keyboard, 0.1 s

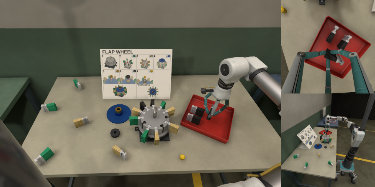R 361 661 537, 2 100 3, 48 -4 88, 16, tips 0 -13 198, 13 8 198, -13 8 199. Base. Camera 752, 1 69 72, 100 -1 0

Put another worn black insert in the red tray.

> x15 middle 2 -1 0
